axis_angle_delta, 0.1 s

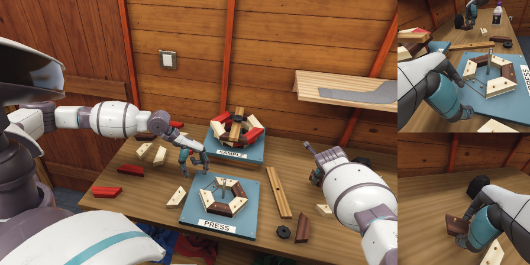R 876 -317 81, 13 24 -96, 90 -44 1, 18, tips 21 31 153, 23 84 155, 9 54 86. L 593 95 76, -24 -34 -91, -81 58 -1, 32, tips 21 -22 153, 22 -94 155, 9 -54 91. Base. Camera 3 -376 839, 63 49 -60, 62 -78 1

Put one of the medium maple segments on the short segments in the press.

right position: -1.7 3.5 0.8; rotation: 0.03 0.04 1.00 10.0; gripper: 0.3; thumb: 0.2 2.4 -0.6; index: 0.3 -2.3 -0.6; middle: 0.0 0.0 -0.3
left position: 2.3 5.2 -0.2; rotation: 0.85 -0.51 -0.16 3.1; gripper: 3.2; thumb: 0.0 0.0 0.0; index: 0.0 0.1 0.0; middle: 0.0 0.0 0.0
base: 0.0 0.0 0.0
